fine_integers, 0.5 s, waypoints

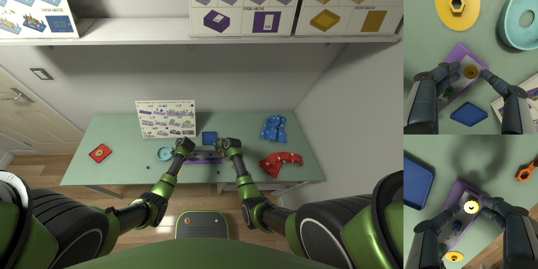R 540 -122 876, 0 1 -100, -80 -60 -1, 38, tips 0 -28 145, 12 27 146, -12 27 147. L 535 125 875, 0 0 -100, 80 60 0, 38, tips 0 28 145, 12 -27 147, -12 -27 146. Base. Head 0 57. Camera 103 0 1795, 54 0 -84, 0 -100 0
53993,-12184,87601,-28068,13936,-9,3794,0,-2804,14522,1152,2708,14626,-1151,2693,14671,53515,12474,87505,13959,28123,-64,3753,0,2799,14499,1152,-2651,14659,-1152,-2677,14616,0,0,0,9,10003

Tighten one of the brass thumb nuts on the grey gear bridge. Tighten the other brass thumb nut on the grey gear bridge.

54057,-12282,87640,-31371,-1827,113,3850,0,-2814,14518,1152,2726,14620,-1151,2756,14666,53623,12400,87572,-1856,31352,-103,3779,0,2859,14493,1151,-2669,14653,-1152,-2703,14610,17,-8,-5,7,10003
